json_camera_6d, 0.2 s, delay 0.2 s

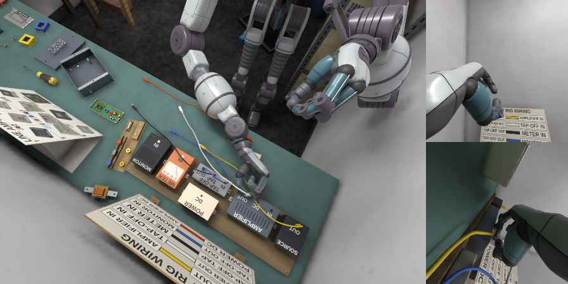R 123 196 748, -35 91 -21, 93 33 -12, 0, tips 22 45 133, 33 68 136, 9 56 78. L 147 -56 384, -72 61 32, 2 -45 89, 5, tips 24 -40 133, 27 -77 135, 8 -54 93. Base. Camera 1650, 3 -33 -94
{"right": {"position": [0.123, 0.196, 0.748], "rotation": [0.041, 0.236, 0.971, 0.935, 0.334, -0.121], "gripper": 0.000, "thumb": [0.022, 0.045, 0.133], "index": [0.033, 0.068, 0.136], "middle": [0.009, 0.056, 0.078]}, "left": {"position": [0.147, -0.056, 0.384], "rotation": [-0.690, -0.651, -0.317, 0.016, -0.451, 0.892], "gripper": 0.005, "thumb": [0.024, -0.040, 0.133], "index": [0.027, -0.077, 0.135], "middle": [0.008, -0.054, 0.093]}, "base": [0.000, 0.000, 0.000]}

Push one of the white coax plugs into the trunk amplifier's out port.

{"right": {"position": [0.120, 0.193, 0.756], "rotation": [0.085, 0.106, 0.991, 0.933, 0.340, -0.117], "gripper": 0.000, "thumb": [0.026, 0.057, 0.127], "index": [0.030, 0.056, 0.128], "middle": [0.009, 0.056, 0.078]}, "left": {"position": [0.146, -0.056, 0.383], "rotation": [-0.690, -0.651, -0.317, 0.015, -0.450, 0.893], "gripper": 0.005, "thumb": [0.024, -0.039, 0.134], "index": [0.026, -0.077, 0.135], "middle": [0.009, -0.054, 0.093]}, "base": [0.000, 0.000, 0.000]}
